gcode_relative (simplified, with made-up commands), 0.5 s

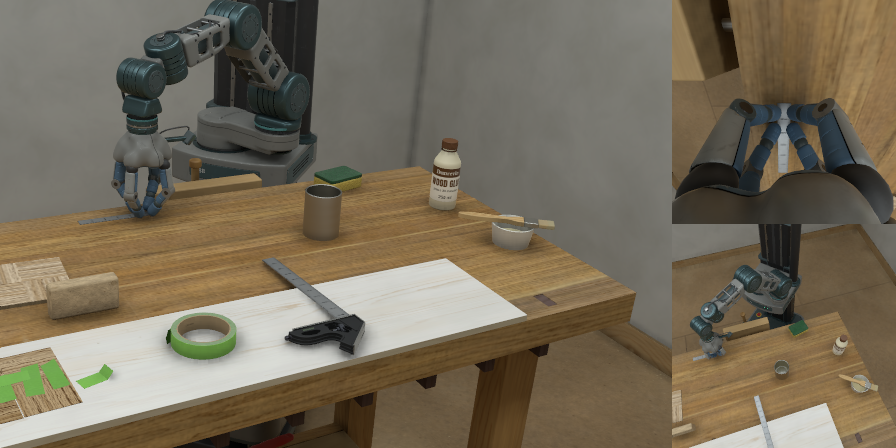R 568 28 918, 0 0 -100, 100 0 0, 17, tips 0 -18 158, 19 0 158, 0 18 158, -19 0 158. Camera 2076 780 1631, -89 -21 -40, -26 96 7

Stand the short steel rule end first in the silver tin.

G91 G1 X0.0 Y0.0 Z19.7 A0.4 B-0.4 C-0.5 S2.6
M100 (index) -0.9 0.0 -0.6
M100 (middle) 0.0 -0.9 -0.6
M100 (ring) 1.0 0.0 -0.6
